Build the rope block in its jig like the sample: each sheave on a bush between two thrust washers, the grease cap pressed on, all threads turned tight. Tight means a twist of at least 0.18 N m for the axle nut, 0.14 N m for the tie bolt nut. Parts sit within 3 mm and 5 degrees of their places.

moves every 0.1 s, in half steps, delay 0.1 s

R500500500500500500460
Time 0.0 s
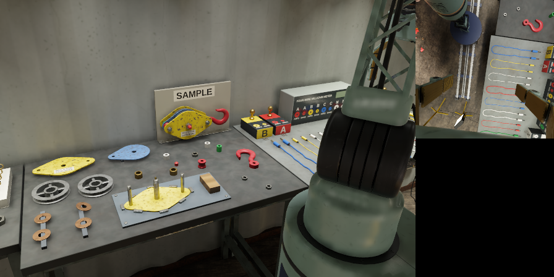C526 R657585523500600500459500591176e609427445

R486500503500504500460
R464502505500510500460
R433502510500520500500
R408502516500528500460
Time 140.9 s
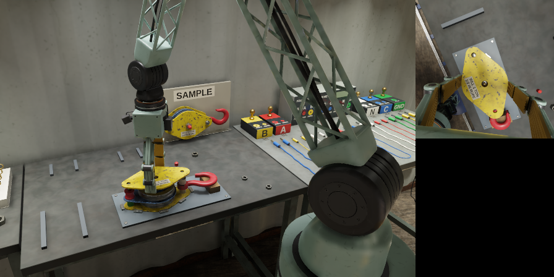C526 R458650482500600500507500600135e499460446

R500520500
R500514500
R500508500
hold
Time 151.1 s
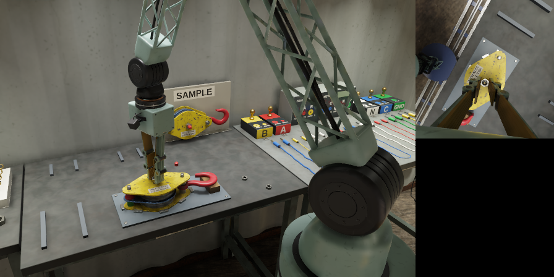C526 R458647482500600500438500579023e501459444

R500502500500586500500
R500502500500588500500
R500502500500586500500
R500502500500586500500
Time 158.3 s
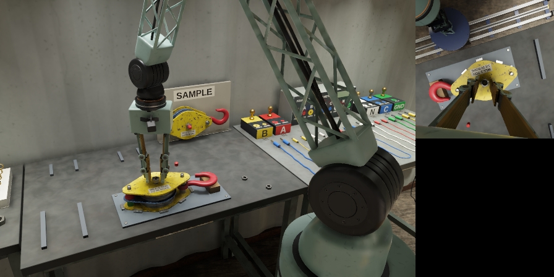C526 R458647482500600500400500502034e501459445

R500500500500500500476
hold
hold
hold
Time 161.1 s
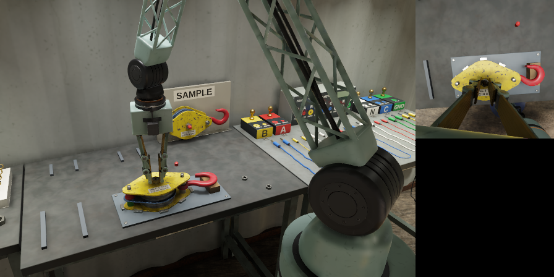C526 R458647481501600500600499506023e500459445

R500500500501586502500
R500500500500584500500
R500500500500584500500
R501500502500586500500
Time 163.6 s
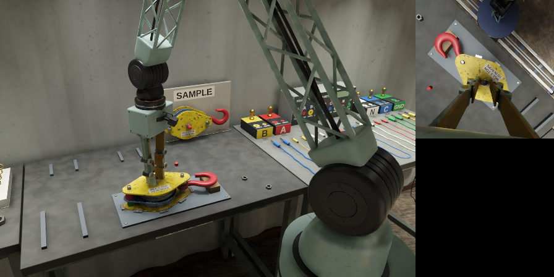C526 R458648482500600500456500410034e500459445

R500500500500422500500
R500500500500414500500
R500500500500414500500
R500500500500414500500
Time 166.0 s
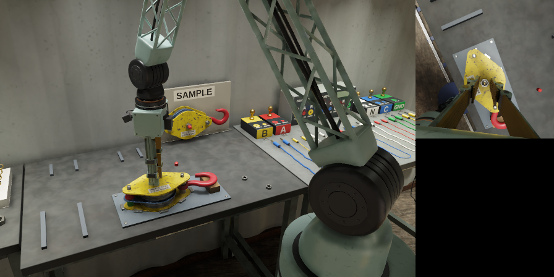C526 R458648482500600500486500599034e500459445

R500500500500414500500
R500500500500416500500
R500500500502416499500
R500500500500414500500
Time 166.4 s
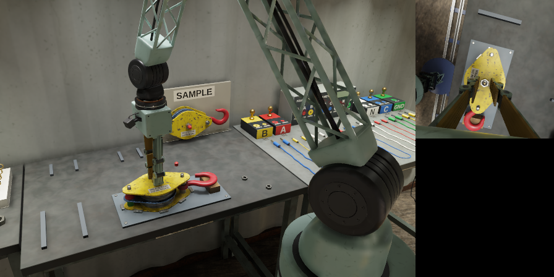C526 R458648482500600500431500573034e500459445

R500500500500414500500
R501500502500414500500
R502500499500414500500
R500500500500418500500
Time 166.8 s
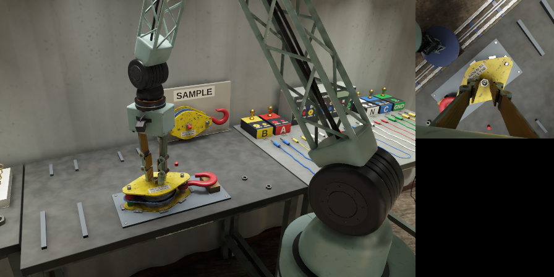C526 R458648482500600500402500518034e500459445

R500500500500446500500
hold
hold
hold
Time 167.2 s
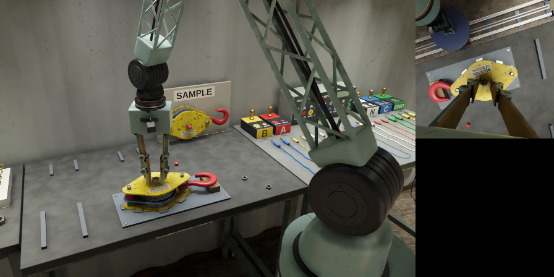C526 R458648482500600500400500502034e500459445

R500500500500500500476
hold
hold
hold
hold
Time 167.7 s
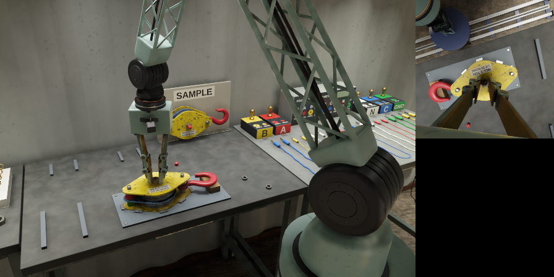C526 R458648482500600500400500502023e500459445

hold
R500500500500516500500
R500500500500548500500
R500500500500576500500
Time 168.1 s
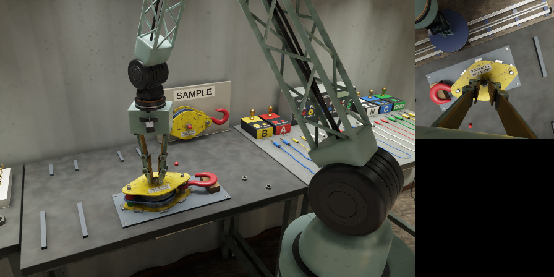C526 R458648482500600500401500517023e500459445

R500500500500586500500
R500500500500586500500
R500500500500584500500
R500500500500584500500
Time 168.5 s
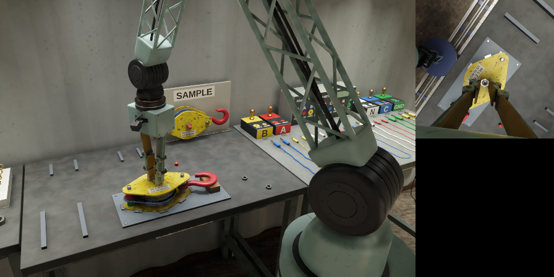C526 R458648482500600500435500576023e500459445

R500500500500586500500
R500500500500586500500
R500500500500586500500
R500500500500586500500
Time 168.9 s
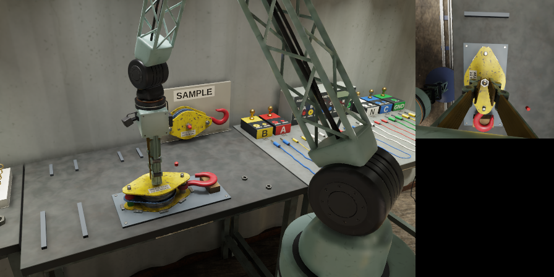C526 R458648482500600500484500599023e500459445

R500500500500586500500
R500500500500586500500
R500500500500586500500
R500500500500584500500
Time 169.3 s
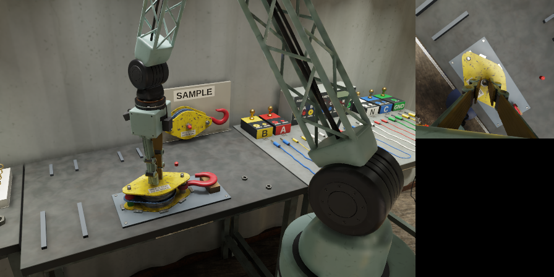C526 R458648482500600500545500589023e500459445

R500500500500584500500
R500500500500586500500
R500500500500586500500
R500500500500586500500
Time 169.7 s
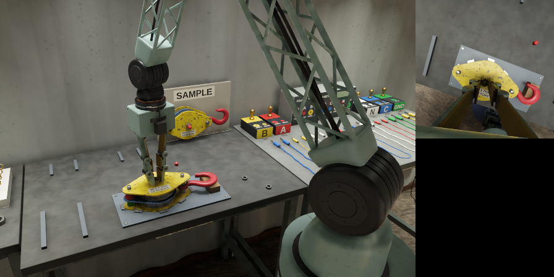C526 R458648481500600500589500546023e500459445

R500500500500586500500
R500500500500586500500
R500500500500586500500
R501500502500586500500
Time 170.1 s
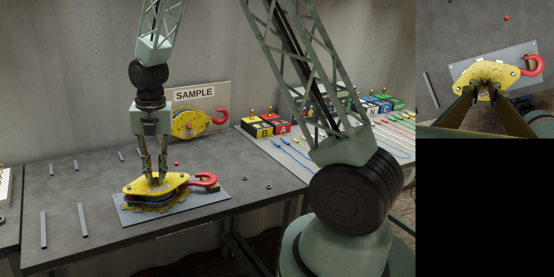C526 R458648481500600500598500478023e500459445

R501500502500586500500
R500500500500586500500
R500500500500584500500
R500500500500584500500
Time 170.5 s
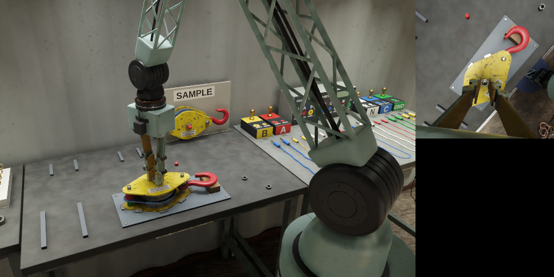C526 R458648481500600500572500431023e500459445

R501500502500586500500
R501500502500586500500
R501500502500586500500
R500500500500586500500
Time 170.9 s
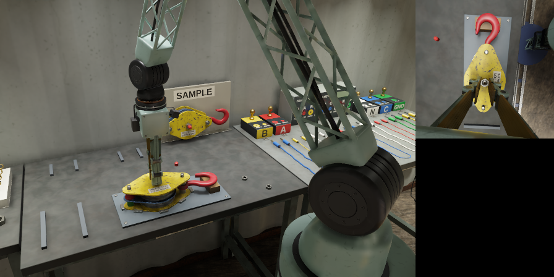C526 R458648482500600500518500402023e500459445

R500500500500586500500
R500500500500586500500
R500500500500582500500
R500500500500558500500
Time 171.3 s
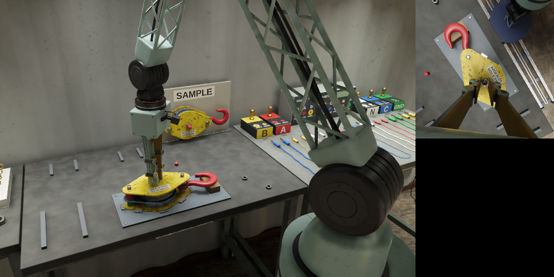C526 R458648482500600500458500409023e500459445

hold
hold
hold
R500500500500500500512
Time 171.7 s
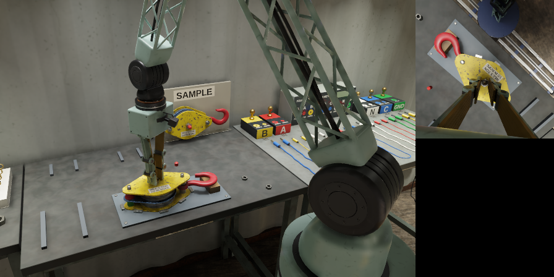C526 R458648482500600500448500414023e500459445

hold
hold
hold
R500500500500488500500
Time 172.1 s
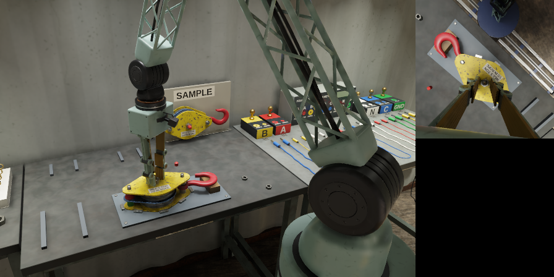C526 R458648482500600500448500415035e500459445

R500500500500456500500
R500500500500426500500
R500500500500414500500
R500500500500414500500
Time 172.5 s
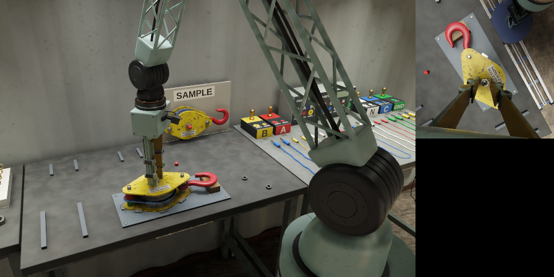C526 R458648482500600500490500401035e500459445

R500500500500414500500
R500500500500414500500
R500500500500414500500
R500500500500414500500
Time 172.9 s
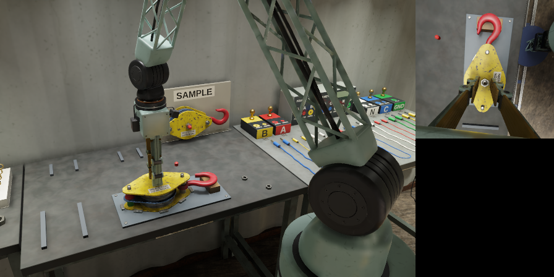C526 R458648482500600500550500413035e500459445

R500500500500414500500
R500500500500416500500
R500500500500416500500
R500500500502414499500
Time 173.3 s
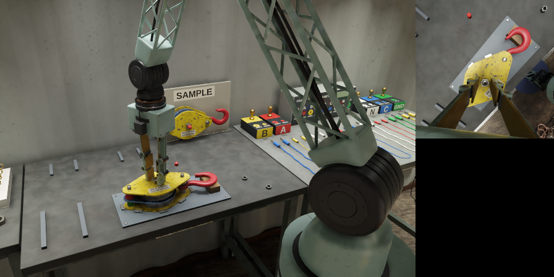C526 R458648482500600500591500458035e500459445

R500500500502414499500
R500500500500414500500
R501500502500414500500
R500500500500416500500
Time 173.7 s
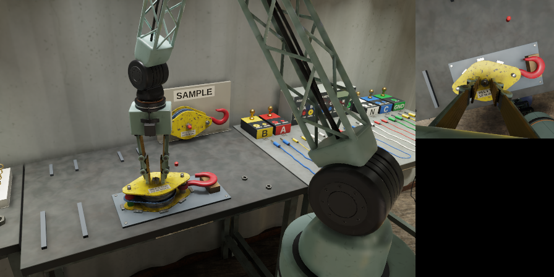C526 R458648482500600500598500520035e500459445

R500500500500416500500
R500500500500414500500
R500500500500414500500
R500500500500414500500
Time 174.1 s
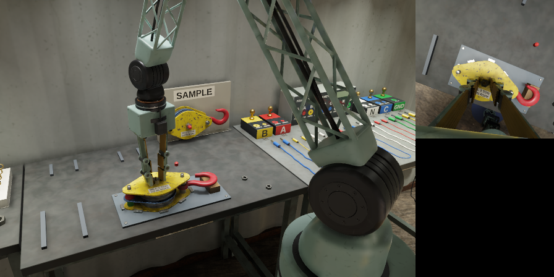C526 R458648482500600500562500578035e500459445

R500500500500414500500
R500500500500414500500
R500500500500414500500
R500500500502416499500
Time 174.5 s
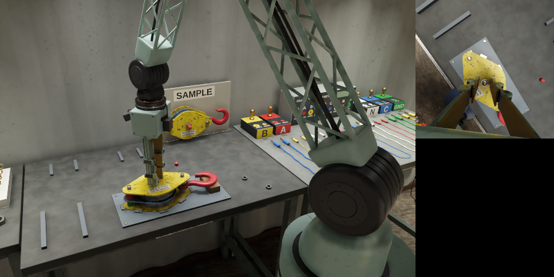C526 R458648482500600500512500599035e500459445

R500500500502416499500
R502500499500414500500
R500500500500414500500
R500500500500414500500
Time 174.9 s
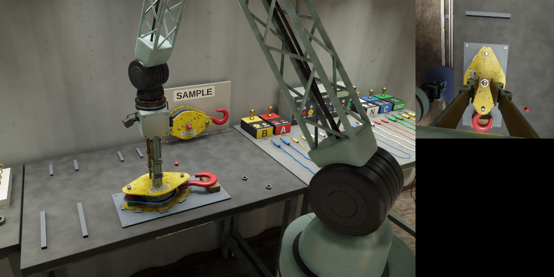C526 R458648482500600500452500588035e500459445

R499500498500414500500
R501500502500414500500
R500500500500416500500
R500500500500416500500
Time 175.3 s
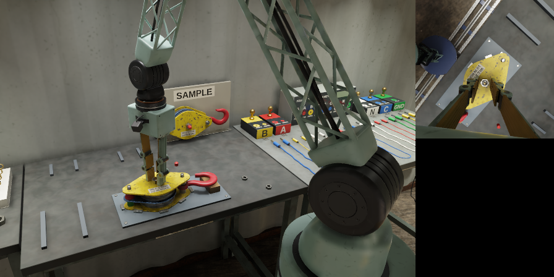C526 R458648482500600500410500544035e500459445

R500500500500416500500
R500500500500438500500
R500500500500472500500
hold
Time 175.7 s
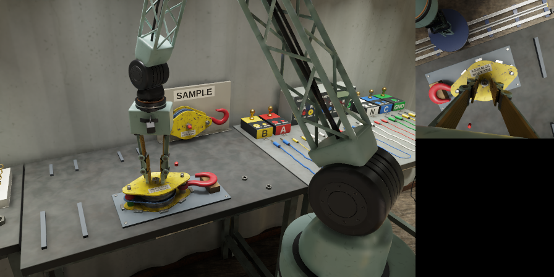C526 R458648482500600500400500502035e500459445

hold
R500500500500502500475
hold
hold
hold
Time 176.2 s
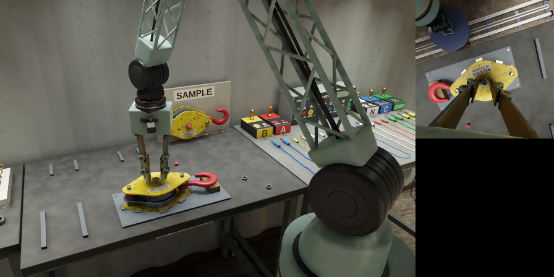C526 R458648482500600500400500502026e500459445

hold
hold
hold
R500500500500524500500
R500500500500558500500
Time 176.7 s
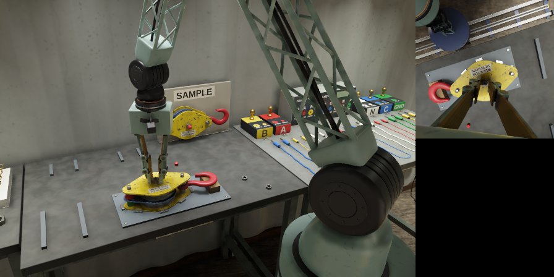C526 R458648482500600500400500504023e500459445

R500500500500580500500
R500500500500586500500
R500500500500586500500
R500500500500586500500
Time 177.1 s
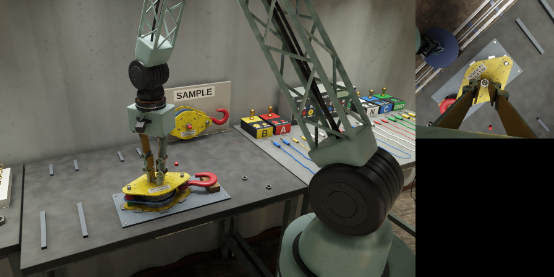C526 R458648482500600500418500557023e500459445

R500500500500586500500
R500500500500586500500
R500500500500586500500
R500500500500584500500
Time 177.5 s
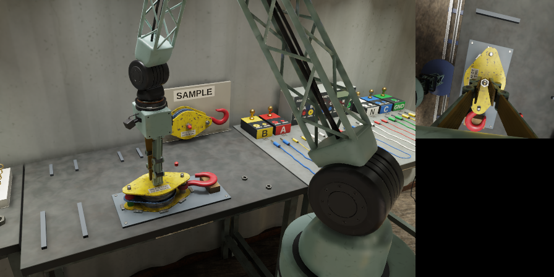C526 R458648482500600500467500594023e500459445

R500500500500584500500
R500500500500586500500
R500500500500586500500
R500500500500586500500
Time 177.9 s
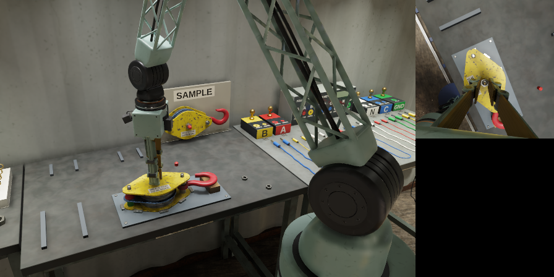C526 R458648482500600500528500596023e500459445

R500500500500586500500
R500500500500586500500
R500500500500586500500
R500500500500586500500
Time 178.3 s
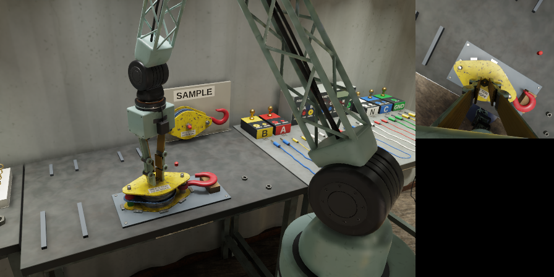C526 R458648481500600500579500562023e500459445

R500500500500584500500
R501500502500586500500
R501500502500586500500
R501500502500586500500
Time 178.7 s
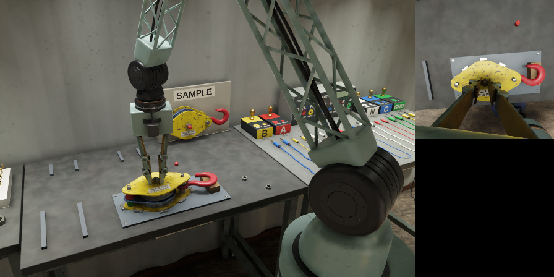C526 R458648481500600500600500504023e500460445

R500500500500586500500
R500500500500586500500
R501500502500586500500
R501500502500584500500
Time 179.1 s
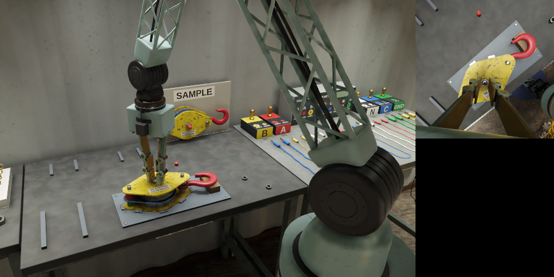C526 R458648481500600500584500445023e500460445

R501500502500584500500
R500500500500586500500
R500500500500586500500
R500500500500586500500
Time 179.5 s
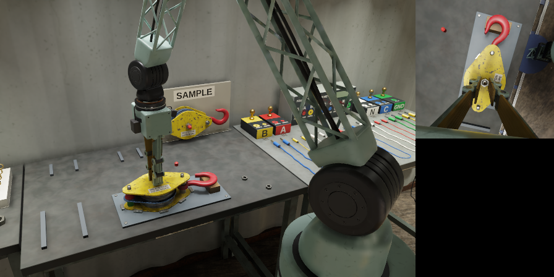C526 R458648482500600500536500407023e500460445

R501500502500586500500
R500500500500586500500
R500500500502586499500
R500500500500578500500
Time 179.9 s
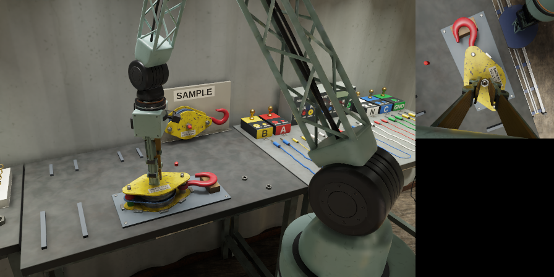C526 R458649482500600500475500403023e500460445

R500500500500548500500
hold
hold
R500500500500498500512
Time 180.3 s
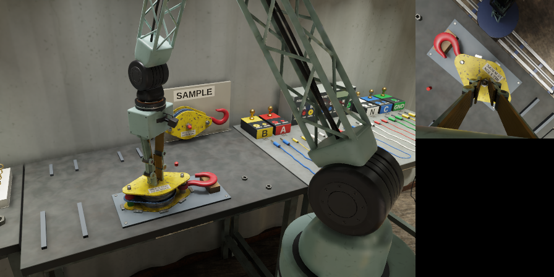C526 R458649482500600500448500415023e500460445

hold
hold
hold
hold
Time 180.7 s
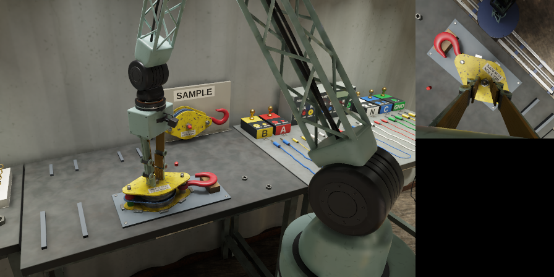C526 R458649482500600500448500414035e500460445

R500500500500480500500
R500500500500446500500
R500500500500422500500
R500500500500416500500
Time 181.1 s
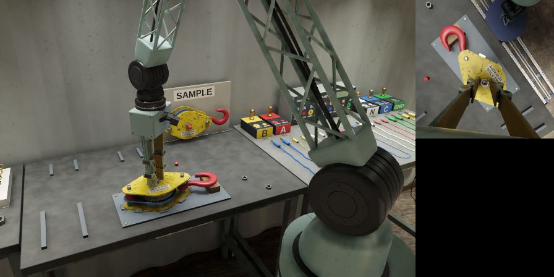C526 R458649482500600500479500402035e500460445

R500500500500416500500
R500500500500416500500
R500500500500416500500
R500500500500416500500
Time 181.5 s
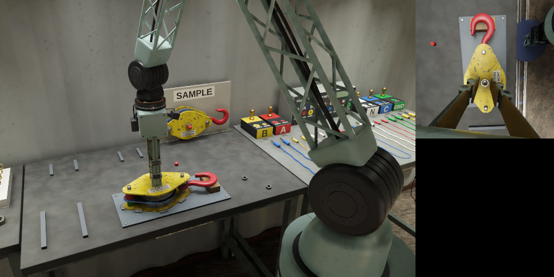C526 R458649482500600500538500408035e500460445

R500500500500416500500
R500500500500416500500
R500500500500416500500
R500500500500416500500
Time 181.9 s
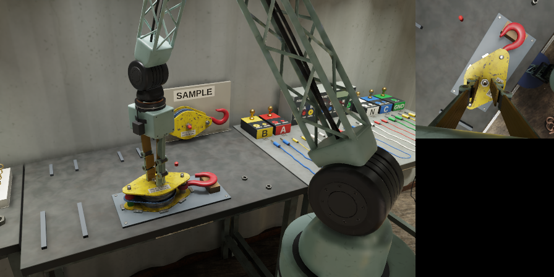C526 R458649482500600500585500447035e500460445

R500500500500416500500
R500500500500416500500
R500500500500416500500
R500500500500416500500
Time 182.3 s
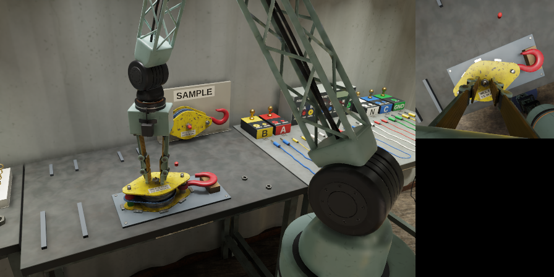C526 R458649482500600500600500505035e500460445

R500500500500416500500
R500500500500416500500
R500500500500416500500
R500500500500416500500
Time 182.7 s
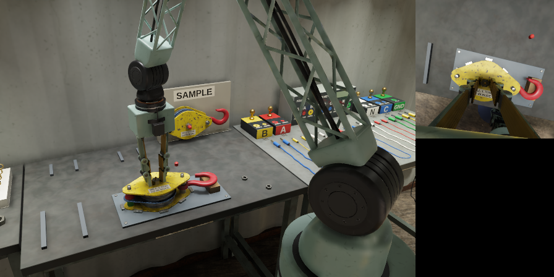C526 R458649482500600500579500562035e500460445

R500500500500416500500
R500500500500416500500
R500500500500416500500
R500500500500416500500
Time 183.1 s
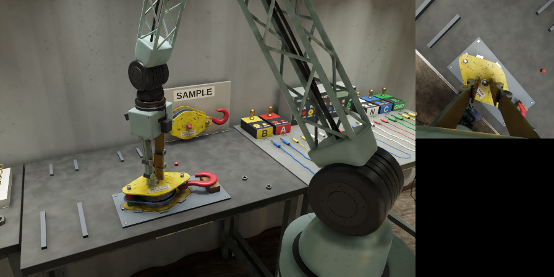C526 R458649482500600500529500596035e500460445

R500500500500416500500
R500500500500416500500
R500500500500416500500
R500500500500428500500
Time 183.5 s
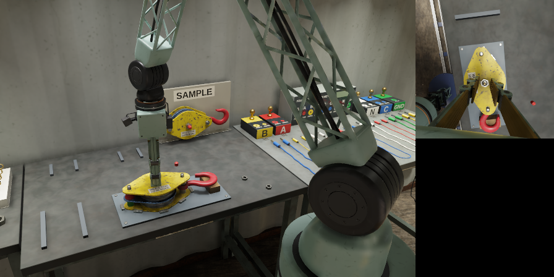C526 R458649482500600500468500595035e500460445

R500500500500460500500
R500500500500488500500
hold
hold
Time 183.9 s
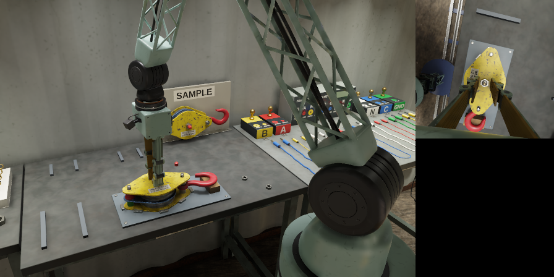C526 R458649482500600500452500588035e500460445

R500500500500500500475
hold
hold
hold
hold
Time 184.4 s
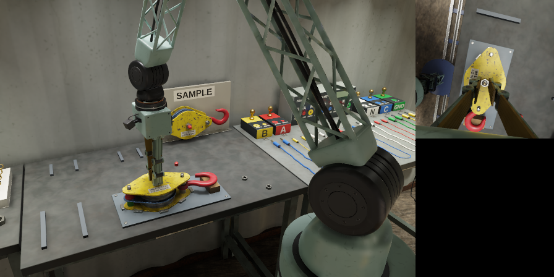C526 R458649482500600500452500588023e500460445

hold
R500500500500514500500
R500500500500546500500
R500500500500574500500
